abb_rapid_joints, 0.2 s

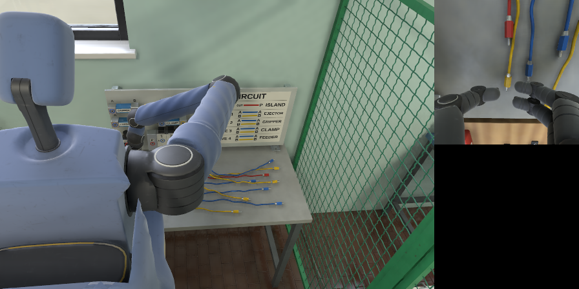R joints 80 23 -116 94 -53 -9 -18, 709 -19 45, 1 14 -99, -100 6 0, 23, tips 0 -23 158, 15 23 162, -15 22 160. Torso joints 914. Base. Camera -428 -253 1289, 73 -11 -68, -11 -99 5
MoveAbsJ [80.1,22.9,-116.1,93.9,-52.6,-9.1,-17.6], vmax, fine, tool0;
g_MoveTo 23.1;
Set_thumb [0.0,-23.2,158.4];
Set_index [15.2,23.2,161.9];
Set_middle [-15.2,21.7,159.9];
Set_torso [914.3];
Set_base [0.0,0.0,0.0];

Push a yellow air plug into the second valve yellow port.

MoveAbsJ [80.2,22.6,-115.9,93.6,-52.7,-9.0,-17.6], vmax, fine, tool0;
g_MoveTo 22.5;
Set_thumb [0.0,-23.9,158.6];
Set_index [15.2,21.6,159.8];
Set_middle [-15.2,22.2,160.0];
Set_base [0.1,0.0,0.0];
